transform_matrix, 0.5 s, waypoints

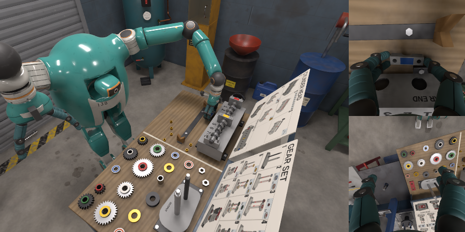R 418 -319 1205, 0 0 -100, 0 100 0, 126, tips 0 -75 146, 12 74 147, -12 74 147. L 493 413 846, 0 -1 -100, -13 99 0, 71, tips 0 45 146, 12 -43 147, -12 -44 147. Base. Camera 901 -341 1629, -49 53 -70, 73 69 1
right matrix: -1.000 0.000 0.000 0.418 0.000 1.000 0.005 -0.319 0.000 0.005 -1.000 1.205; gripper: 0.126; thumb: 0.000 -0.075 0.146; index: 0.012 0.074 0.147; middle: -0.012 0.074 0.147
left matrix: -0.992 -0.130 -0.001 0.493 -0.130 0.992 -0.005 0.413 0.002 -0.005 -1.000 0.846; gripper: 0.071; thumb: 0.000 0.045 0.146; index: 0.012 -0.043 0.147; middle: -0.012 -0.044 0.147
base: 0.000 0.000 0.000

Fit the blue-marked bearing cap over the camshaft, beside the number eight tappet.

right matrix: -1.000 0.000 0.001 0.418 0.000 1.000 0.005 -0.319 -0.001 0.005 -1.000 1.205
left matrix: -0.992 -0.130 0.000 0.493 -0.130 0.992 -0.005 0.413 0.000 -0.005 -1.000 0.844; gripper: 0.052; thumb: 0.000 0.038 0.145; index: 0.012 -0.033 0.146; middle: -0.012 -0.032 0.146
